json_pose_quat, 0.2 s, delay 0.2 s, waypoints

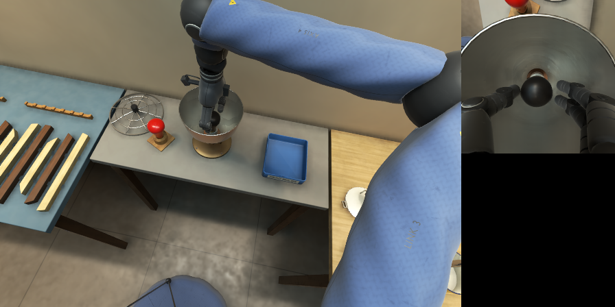R 744 -5 154, 0 0 -100, 100 -7 0, 66, tips 0 -45 176, 15 44 178, -15 43 178. Base. Camera 289 -118 779, 47 4 -88, 19 -98 6
{"arm": {"position": [0.744, -0.005, 0.154], "rotation": [0.001, 0.733, 0.681, 0.001], "gripper": 0.066, "thumb": [0.000, -0.045, 0.176], "index": [0.015, 0.044, 0.178], "middle": [-0.015, 0.043, 0.178]}, "base": [0.000, 0.000, 0.000]}

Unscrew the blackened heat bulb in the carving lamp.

{"arm": {"rotation": [0.002, 0.731, 0.682, 0.000], "gripper": 0.057, "thumb": [0.000, -0.040, 0.176], "index": [0.015, 0.039, 0.178], "middle": [-0.015, 0.038, 0.178]}}
